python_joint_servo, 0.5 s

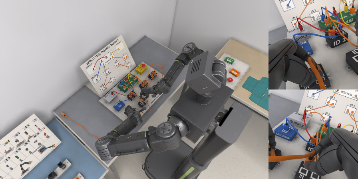R joints 69 39 -113 124 6 -61 125, 412 -26 888, 4 43 -90, 100 -3 3, 2, tips 12 29 104, 13 49 105, 5 38 53, -9 36 47, -18 35 43. L joints 63 46 -113 120 -2 -52 123, 415 73 847, 4 -42 -91, -100 -2 -4, 1, tips 15 -29 104, 14 -48 105, 6 -38 53, -8 -36 47, -18 -35 43. Torso joints 790. Base. Camera -25 522 2067, 38 -40 -84, -75 -67 -2
right.servo_j([1.207, 0.676, -1.975, 2.162, 0.104, -1.066, 2.187])
right.gripper.move(0.002)
right.move_thumb(0.012, 0.029, 0.104)
right.move_index(0.013, 0.049, 0.105)
right.move_middle(0.005, 0.038, 0.053)
right.move_ring(-0.009, 0.036, 0.047)
right.move_little(-0.018, 0.035, 0.043)
left.servo_j([1.096, 0.805, -1.966, 2.089, -0.031, -0.914, 2.155])
left.gripper.move(0.001)
left.move_thumb(0.015, -0.029, 0.104)
left.move_index(0.014, -0.048, 0.105)
left.move_middle(0.006, -0.038, 0.053)
left.move_ring(-0.008, -0.036, 0.047)
left.move_little(-0.018, -0.035, 0.043)
torso.move(0.790)
base.move(0.000, 0.000, 0.000)

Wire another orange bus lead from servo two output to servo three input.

right.servo_j([1.208, 0.677, -1.974, 2.168, 0.103, -1.071, 2.187])
right.gripper.move(0.000)
right.move_thumb(0.014, 0.043, 0.099)
right.move_index(0.015, 0.036, 0.100)
left.servo_j([1.150, 0.841, -1.991, 2.140, 0.000, -0.922, 2.148])
left.gripper.move(0.007)
left.move_thumb(0.015, -0.025, 0.104)
left.move_index(0.013, -0.052, 0.105)
left.move_ring(-0.009, -0.037, 0.047)
left.move_little(-0.018, -0.034, 0.043)
